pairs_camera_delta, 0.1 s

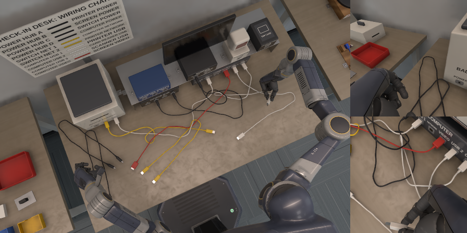R 409 -84 1184, 18 82 54, -65 -31 69, 0, tips 15 32 125, 17 49 125, 6 44 63, -10 42 56, -22 42 51. L -336 197 1104, 10 -29 95, 98 21 -4, 13, tips 17 -27 107, 17 -67 108, 7 -43 74, -10 -40 66, -22 -39 59. Base. Camera 1996, 0 -19 -98

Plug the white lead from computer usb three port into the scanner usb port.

R: position x=-9 y=-11 z=-2 rotation rx=-4.6 ry=+8.9 rz=+14.5 thumb thumb_x=+5 thumb_y=+38 thumb_z=-18 index index_x=+7 index_y=-34 index_z=-21 middle middle_x=+0 middle_y=+0 middle_z=+0 ring ring_x=+0 ring_y=+0 ring_z=+0 little little_x=+1 little_y=-1 little_z=+1 | L: position x=+0 y=+0 z=+0 grip=+1 thumb thumb_x=+0 thumb_y=+0 thumb_z=+0 index index_x=-1 index_y=-1 index_z=+0 middle middle_x=+0 middle_y=+0 middle_z=+0 ring ring_x=+0 ring_y=+0 ring_z=+0 little little_x=+0 little_y=+1 little_z=+0 | base forward=+0 left=+0 turn_left=+0.0
